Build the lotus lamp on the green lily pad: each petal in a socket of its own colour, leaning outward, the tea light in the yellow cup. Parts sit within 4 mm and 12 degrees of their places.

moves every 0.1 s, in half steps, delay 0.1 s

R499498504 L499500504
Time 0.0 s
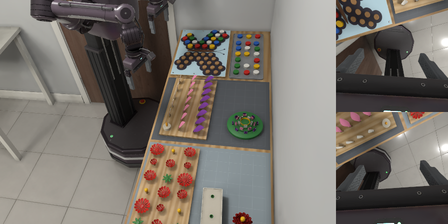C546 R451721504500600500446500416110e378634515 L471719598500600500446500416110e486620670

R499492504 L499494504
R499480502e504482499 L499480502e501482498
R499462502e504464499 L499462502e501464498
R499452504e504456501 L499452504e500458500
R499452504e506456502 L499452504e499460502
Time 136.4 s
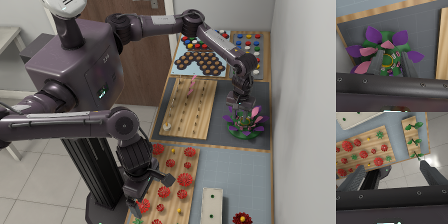C546 R466706360500600500459500409110e391619360 L551772486498600496410500544035e507681543

L424500588502424501500
L421500594502420501500
L421500594502420501500
L419500593502418501500
L419500591502418501500
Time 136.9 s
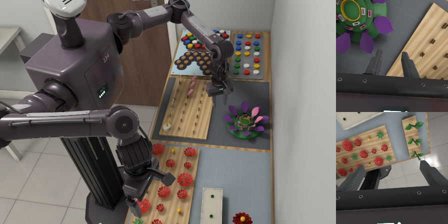C546 R466705361500600500459500409110e392619360 L531772510501600498403500475038e491680570

L419498591499418502500
L419500593499420502500
L422500590501424502500
L429502579501430502500
L447512560499446502500
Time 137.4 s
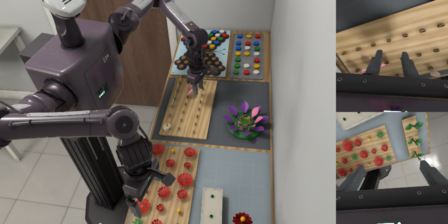C546 R466705361500600500459500409110e392619360 L509772535501600499449500414038e468668588

L466524538499466502500e474492511
L482524520502482501500
L494516507
L498508501
L498502499
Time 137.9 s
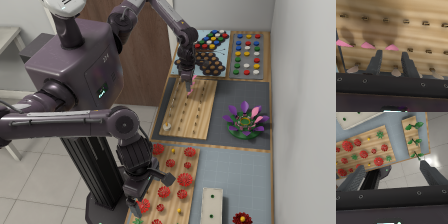C546 R466706361500600500459500409110e392619360 L501777545500600500477500403038e461664591

hold
hold
L496506499
L498516499498500499500
L498524499
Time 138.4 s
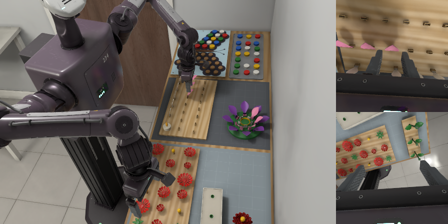C546 R466705361500600500459500409110e392619360 L500778545500600500477500403038e462665591

L498526499
L498524499500500500500
L498520501500500500496
L498512501
L498504499
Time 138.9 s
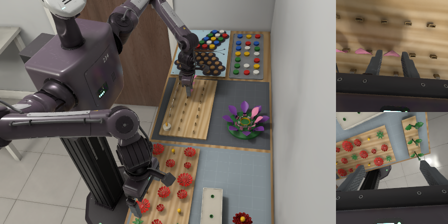C546 R466706361500600500459500409110e392619360 L501785545500600499477499403038e464667590

L499500498
L498500499500500500496
hold
L498500499500500500496
hold
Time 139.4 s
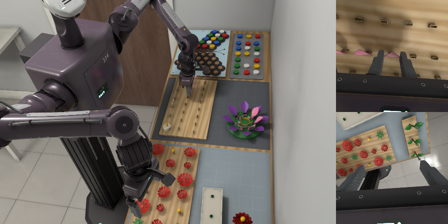C546 R466706361500600500459500409110e392619360 L501786545500600499477499403030e465667590

L498498499500500500496
L498498499500500500506
L498498499500500500506
L498496499500500500506
L498496499500500500506
hold
L498498499500500500506
hold
L498498499500500500506
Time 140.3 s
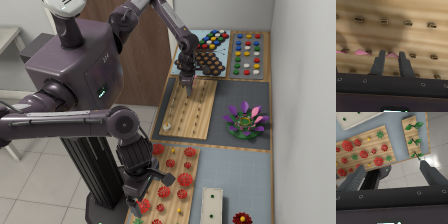C546 R466705361500600500459500409110e392619360 L501785545500600499477499403026e465667590

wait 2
L498488501
L498472499501502498506
L501448496501506498500
L505434491500514500500
L517446478500534500500
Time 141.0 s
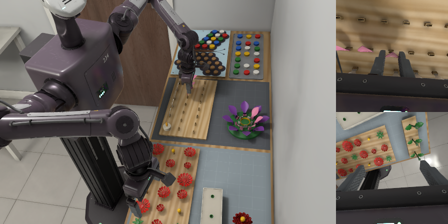C546 R466705361500600500459500409110e392619360 L501779545500600499475500403026e462665591

L534470462500558500500
L549488448500580500500
L556496437499594498500
L558498431499600498500
L558498431499602498500
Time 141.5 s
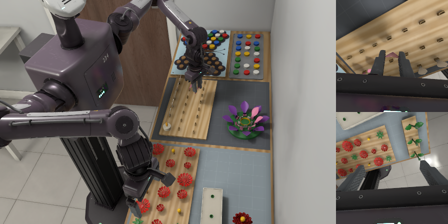C546 R466706361500600500459500409110e392619360 L512771533500600498423499436026e471670587

L558498431497602497500
L557498433496602499500e567528442
L557498433498604499500e566520438
L558498431498604499500e564516431
L557500433498602499500
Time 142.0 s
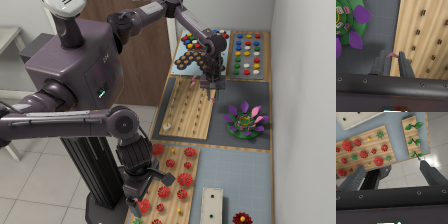C546 R466705361500600500459500409110e392619360 L529771514498600496404499529026e489678573

L556498435498602499500
L551498438498598499500e557494412
L548498443498588499500e550480415
L538502457498568499500e535484429
L522510473500544500500e522490446
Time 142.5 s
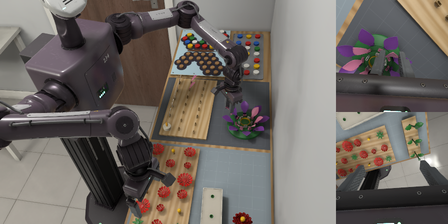C546 R466706361500600500459500409110e392619360 L544771496494600498467500595026e504678551

L510512488500522500500
L502510499500508500500
hold
hold
hold
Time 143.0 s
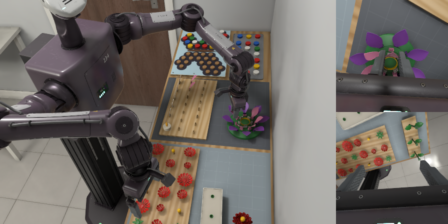C546 R466706361500600500459500409110e391619360 L548774492493600500489500599026e507677544

hold
L498508501499500498500
L498516501499498496500
L498520501
L498520499
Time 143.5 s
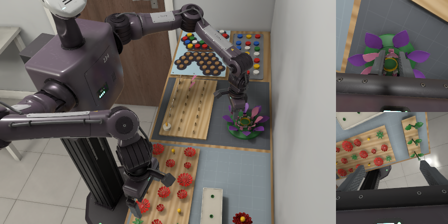C546 R466706361500600500459500409110e392619360 L548776493495600499488500599026e506678545

L498520499501500498500
L498516501
L498512501
L498510501
L498508501
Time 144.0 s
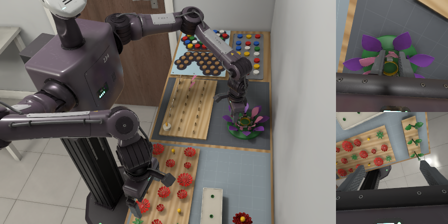C546 R466706361500600500459500409110e392619360 L548781492496600499488500599026e506680544

L498506499
hold
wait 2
L498498501500500500510
L498498501500500500509
hold
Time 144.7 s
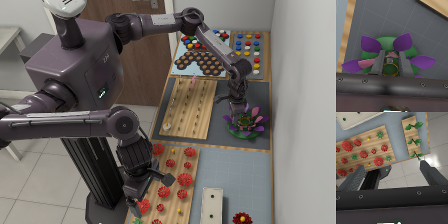C546 R466706361500600500459500409110e392619360 L548783492496600500488500599026e507681543

hold
hold
hold
L499492502
L499480502
L495464503500496500500
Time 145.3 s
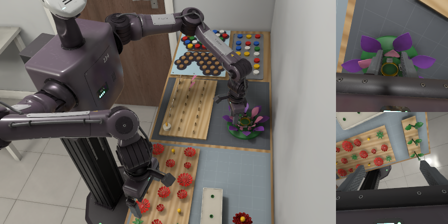C546 R466706361500600500459500409110e392619360 L548782492496600500488500599035e506681543

L491448508500492500500
L486450521500476500500
L472470538500454500500
L460490559501432498503
L449498575501412498500
